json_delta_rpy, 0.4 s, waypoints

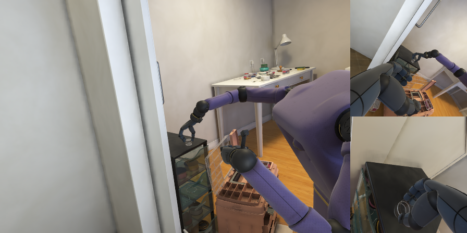R 756 -320 673, -1 0 -100, 99 -16 -1, 29, tips 16 17 105, 26 61 106, 7 61 106. L 544 101 772, -53 -81 -25, -85 49 20, 45, tips 16 -10 106, 26 -71 107, 7 -71 107. Camera 655 947 1142, 12 -96 -25, -99 -9 -13

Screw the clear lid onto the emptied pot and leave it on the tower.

{"right": {"position": {"x": -1.3, "y": -1.6, "z": -7.5}, "rotation": {"roll": -0.4, "pitch": -0.2, "yaw": -40.7}, "grip": 0.17, "thumb": {"thumb_x": 3.0, "thumb_y": 27.1, "thumb_z": -8.1}, "index": {"index_x": 0.0, "index_y": -17.7, "index_z": -6.5}, "middle": {"middle_x": 0.0, "middle_y": -9.6, "middle_z": -2.8}}, "left": {"position": {"x": 0.4, "y": -0.1, "z": -0.2}, "thumb": {"thumb_x": 0.0, "thumb_y": 0.3, "thumb_z": 0.0}, "index": {"index_x": 0.0, "index_y": -0.2, "index_z": 0.0}, "middle": {"middle_x": 0.0, "middle_y": -0.2, "middle_z": 0.0}}}
